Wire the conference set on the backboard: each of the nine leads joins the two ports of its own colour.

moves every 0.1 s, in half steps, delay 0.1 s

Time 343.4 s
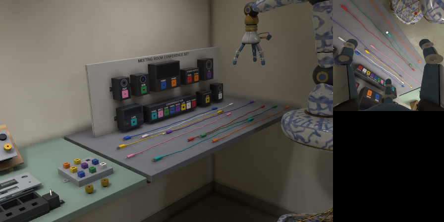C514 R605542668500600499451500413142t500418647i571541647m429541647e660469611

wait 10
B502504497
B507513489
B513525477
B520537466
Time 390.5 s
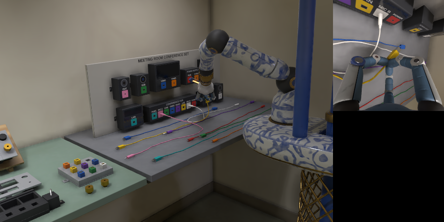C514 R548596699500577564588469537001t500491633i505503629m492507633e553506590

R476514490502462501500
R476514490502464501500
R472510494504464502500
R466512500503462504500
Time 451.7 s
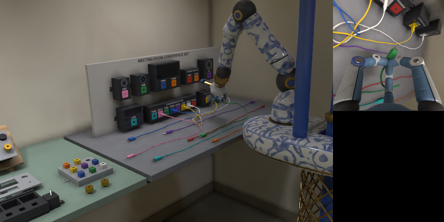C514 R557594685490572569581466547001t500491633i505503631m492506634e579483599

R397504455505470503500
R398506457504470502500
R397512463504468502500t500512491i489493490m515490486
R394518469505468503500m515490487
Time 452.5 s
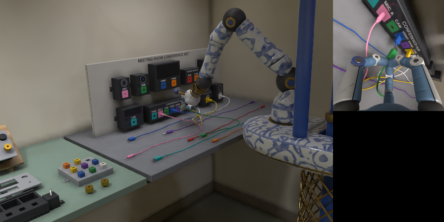C514 R513602675460566563556463574000t500491633i505503631m492506634e568492603

R446540533503482504500
R464532533502488501500
R480522525500492500500
R492512514
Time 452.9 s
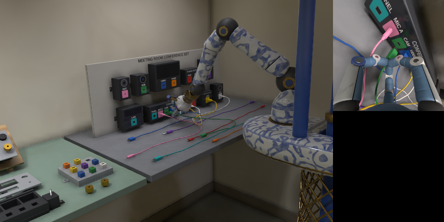C514 R504609681454566560549462578000t500491633i505503631m492506634e564500612

Rt500514490i486492488m517488484
Rt500511492i490494492m513490488
hold
hold
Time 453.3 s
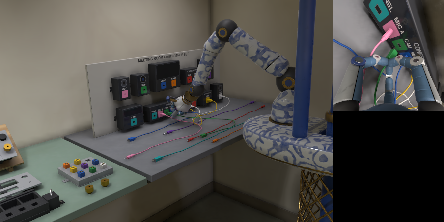C514 R504610681454565560549463579000t500491633i505503631m492506634e564501613

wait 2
R500498500
R496496503503502499500
R494494503504504497500
R491494504502504496500
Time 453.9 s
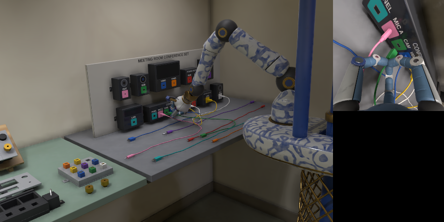C514 R504609682455565561550461578000t500491633i505503631m492506634e563501611

R491494504502504496500
R494494503502506496500
R494496503
R495500504503502499500
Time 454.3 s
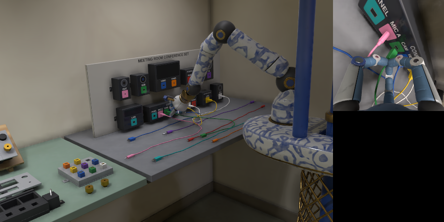C514 R502608682458566563551460576000t500491633i505503631m492506634e560502607

R499502506
R500504504
R500504504
R499504506
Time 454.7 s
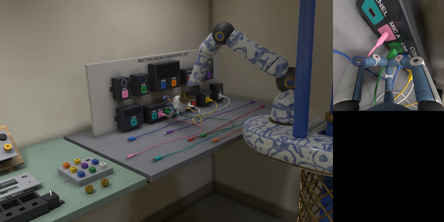C514 R502609684459565564551459575000t500491633i505503631m492506634e559503607

R499502506
R497500505
R494500506t500512491i488493490m515489486
R493498505t500513490i487492488m517488484
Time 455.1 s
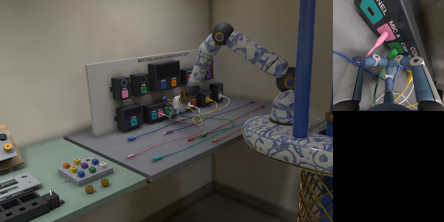C514 R502609684459565564551459575000t500491633i505503631m492506634e559504608

R493496505500500500500t500514489i485491487m518488483
hold
hold
R494500508
R490500510
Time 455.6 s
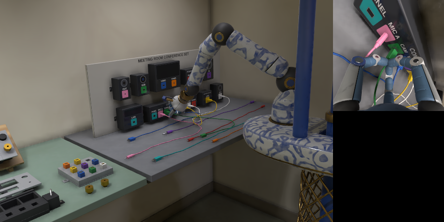C514 R501609684459565564551459575000t500491633i505503631m492506634e559504608

R488500514
R487498516
R489500512
R489498512
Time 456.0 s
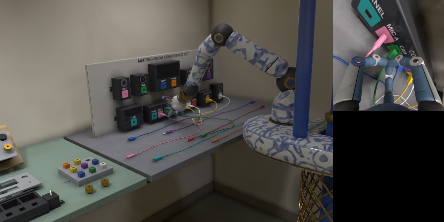C514 R500609686459566563551459576000t500491633i504503631m492506634e558505608

hold
R489498512
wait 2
R495498504t500513490i488493489m517489484
R501496498t500505495i497498496m508494492
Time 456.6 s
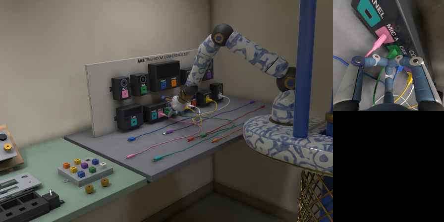C514 R500609686459565563551459576000t500491633i504503631m492506634e558505608

R502496496t500495498i507504500m497500497
Rt500492500i511506502m493503499
Rt500491501m492503500
R502498496t500492501
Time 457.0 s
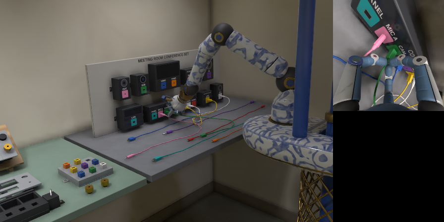C514 R500608685459565564551459575014t500485632i512507632m487508632e559504608

R508488493498496499500
R515476485498492499500t500496500m499500500
R525462475498484499500
R530456464498478499500t500501501
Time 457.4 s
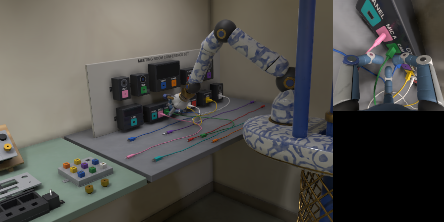C514 R503604682455566561547459579022t500479632i515509633m484509633e564498609

R533458454497472496500t500503500m501500500
R533466447498466495500
R530478443498462495500
R527486444496462495500
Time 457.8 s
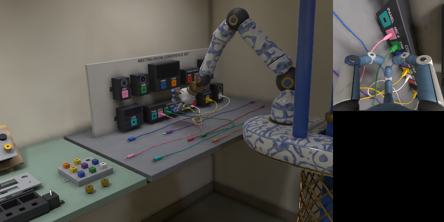C514 R510597671445568549527459587019t500482633i515509633m485509633e579488613

R523490444496462495500
R523494444497462496500
R521498443498462495500
R520500445497460494500
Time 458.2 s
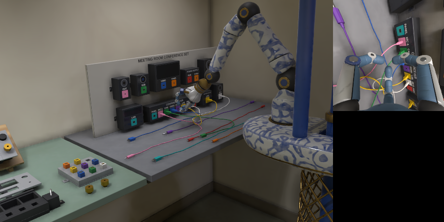C514 R514596659437570532501459591019t500482632i515509633m485509633e591483618

R518502444497460494500
R517504446497462496500
R517506443497462496500
R517506443496460495500e547510539
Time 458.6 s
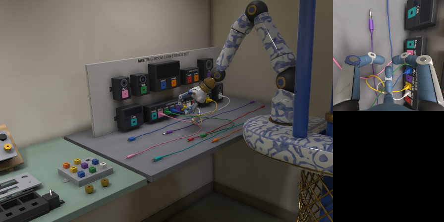C514 R517597647433573514475460588019t500482632i515509633m485509633e600483624

R517506446497460494500e553516546
R517508446498462495500e559526559
R516510445498462495500e570544578
R516510445497462494500e586574602
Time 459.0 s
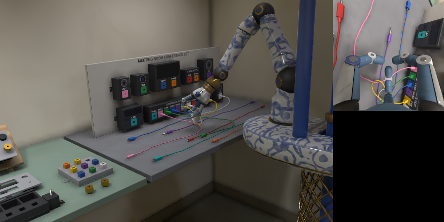C514 R521599635436576495450463579019t500482632i515509633m485509633e611487634

R514508448497462496500e598608618
R511506454499464497500e589626610
R510510451497462496500e557618585
R509514448498462495500e527600560
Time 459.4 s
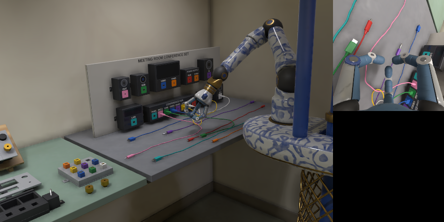C514 R524601624442578478430466562019t500482632i515509633m485509633e627508654

R508518447498462495500e506584544
R507522449498462495500
R503528456498466495500
R500532466500472496500
